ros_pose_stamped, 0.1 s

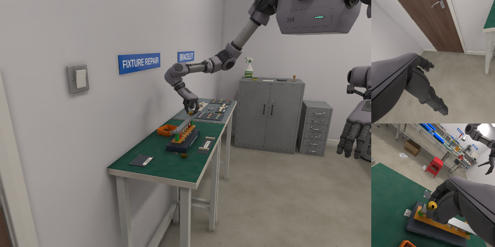R 333 -440 132, -1 0 -100, -45 89 1, 20, tips 15 30 124, 22 64 125, 5 65 125, -12 43 56, -28 40 51. L 381 348 206, 0 0 -100, -100 0 0, 96, tips 15 12 123, 26 -105 124, 5 -106 125, -16 -106 122, -40 -102 103. Base. Camera 1158 557 476, -59 -75 -30, -79 62 1
right_pose: {position: {x: 0.3331, y: -0.4399, z: 0.1321}, orientation: {x: 0.234, y: -0.972, z: -0.002, w: 0.004}}
right_gripper: {position: 0.0199}
right_thumb: {thumb_x: 0.0149, thumb_y: 0.0296, thumb_z: 0.1239}
right_index: {index_x: 0.0220, index_y: 0.0640, index_z: 0.1251}
right_middle: {middle_x: 0.0050, middle_y: 0.0652, middle_z: 0.1250}
right_ring: {ring_x: -0.0118, ring_y: 0.0426, ring_z: 0.0556}
right_little: {little_x: -0.0277, little_y: 0.0399, little_z: 0.0510}
left_pose: {position: {x: 0.3811, y: 0.3482, z: 0.2059}, orientation: {x: -0.707, y: 0.707, z: 0.000, w: 0.000}}
left_gripper: {position: 0.0960}
left_thumb: {thumb_x: 0.0150, thumb_y: 0.0120, thumb_z: 0.1231}
left_index: {index_x: 0.0259, index_y: -0.1054, index_z: 0.1244}
left_middle: {middle_x: 0.0050, middle_y: -0.1062, middle_z: 0.1253}
left_ring: {ring_x: -0.0161, ring_y: -0.1063, ring_z: 0.1217}
left_little: {little_x: -0.0397, little_y: -0.1020, little_z: 0.1032}
base: {forward: 0.0000, left: 0.0000, turn_left: 0.000}

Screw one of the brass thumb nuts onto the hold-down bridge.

right_pose: {position: {x: 0.3331, y: -0.4399, z: 0.1311}, orientation: {x: 0.234, y: -0.972, z: -0.001, w: 0.003}}
right_gripper: {position: 0.0052}
right_thumb: {thumb_x: 0.0172, thumb_y: 0.0546, thumb_z: 0.1148}
right_index: {index_x: 0.0210, index_y: 0.0529, index_z: 0.1217}
right_middle: {middle_x: 0.0050, middle_y: 0.0507, middle_z: 0.1188}
right_ring: {ring_x: -0.0116, ring_y: 0.0422, ring_z: 0.0557}
right_little: {little_x: -0.0273, little_y: 0.0392, little_z: 0.0515}
left_pose: {position: {x: 0.3813, y: 0.3478, z: 0.2059}, orientation: {x: -0.707, y: 0.707, z: 0.000, w: 0.000}}
base: {forward: 0.0003, left: 0.0000, turn_left: 0.000}
